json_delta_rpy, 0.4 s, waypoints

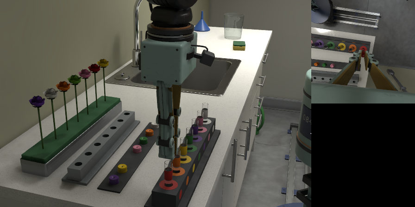R 881 353 149, 0 -1 -100, 66 75 -1, 12. Base. Camera 1194 1057 562, -35 -86 -38, -93 37 0

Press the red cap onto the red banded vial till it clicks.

{"arm": {"position": {"x": -0.3, "y": -0.1, "z": -6.0}, "rotation": {"roll": 0.6, "pitch": 0.0, "yaw": 0.0}, "grip": 0.02}, "base": {"forward": -0.1, "left": 0.0, "turn_left": 0.0}}
